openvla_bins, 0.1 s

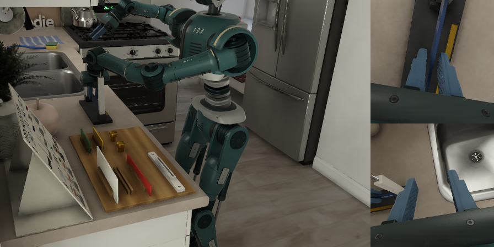R -420 -399 1898, -71 70 -5, -43 -39 82, 43. L -394 -119 1776, -21 72 66, 90 -12 42, 16. Base. Camera 696, 6 -91 -40

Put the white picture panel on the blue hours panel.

128 128 128 128 128 128 99 128 128 128 128 128 128 60 128 128 128
